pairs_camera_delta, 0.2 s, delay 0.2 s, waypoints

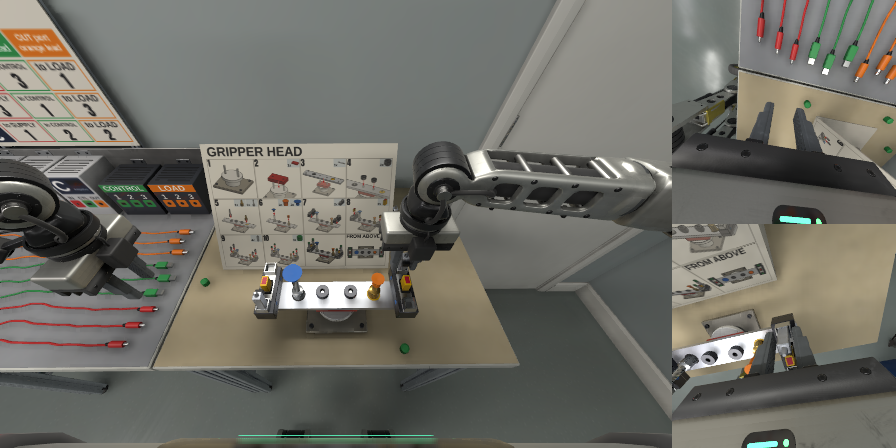R 131 76 435, 1 66 75, 100 -1 -1, 24. L -350 105 397, 0 66 75, -1 -75 66, 29. Base. Head 0 49. Camera 1360, 0 -66 -75

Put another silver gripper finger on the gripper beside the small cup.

R: position x=+10 y=-40 z=-31 rotation rx=+0.0 ry=-0.1 rz=-0.2 grip=-1 | L: position x=+0 y=+0 z=+0 | base forward=+0 left=+0 turn_left=+0.0 | head pan=-0.1 tilt=-0.8
